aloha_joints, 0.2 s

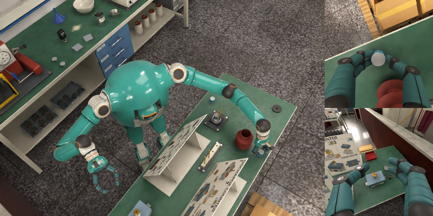R joints 39 70 25 131 -119 83 -58, 519 -344 337, 89 13 -44, 15 -99 1, 42, tips 0 -30 145, 12 30 147, -12 29 146. L joints 62 61 -20 66 -120 89 -83, 611 476 28, 20 3 -98, 2 -100 -2, 24, tips 0 21 146, 12 -20 146, -12 -20 146. Torso joints 424. Base. Camera 1038 -243 1531, -54 20 -82, 45 89 -8
[1.084, 1.066, -0.349, 1.149, -2.091, 1.545, -1.454, 0.19, 0.000, 0.021, 0.146, 0.012, -0.020, 0.146, -0.012, -0.020, 0.146, 0.686, 1.228, 0.433, 2.288, -2.071, 1.445, -1.010, 0.34, 0.000, -0.030, 0.145, 0.012, 0.030, 0.147, -0.012, 0.029, 0.146, 0.424, 0.000, 0.000, 0.000]

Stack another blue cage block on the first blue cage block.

[1.095, 1.077, -0.348, 1.160, -2.084, 1.564, -1.448, 0.08, 0.000, 0.013, 0.143, 0.012, -0.014, 0.145, -0.012, -0.013, 0.144, 0.684, 1.227, 0.434, 2.288, -2.071, 1.445, -1.011, 0.33, 0.000, -0.031, 0.145, 0.012, 0.030, 0.147, -0.012, 0.029, 0.146, 0.424, 0.000, 0.000, 0.000]
